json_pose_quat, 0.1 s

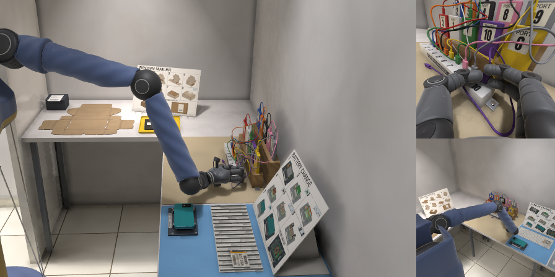R 224 -1169 59, 74 -66 -11, -65 -75 13, 5, tips 0 -17 159, 15 6 157, -15 16 160. Base. Camera -1539 -1181 1012, 91 8 -42, 10 -99 3
{"arm": {"position": [0.224, -1.169, 0.059], "rotation": [0.277, 0.713, -0.220, 0.605], "gripper": 0.005, "thumb": [0.000, -0.017, 0.159], "index": [0.015, 0.006, 0.157], "middle": [-0.015, 0.016, 0.160]}, "base": [0.000, 0.000, 0.000]}

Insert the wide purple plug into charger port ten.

{"arm": {"position": [0.223, -1.169, 0.055], "rotation": [0.276, 0.714, -0.221, 0.605], "gripper": 0.043, "thumb": [0.000, -0.035, 0.159], "index": [0.015, 0.031, 0.160], "middle": [-0.015, 0.033, 0.160]}}
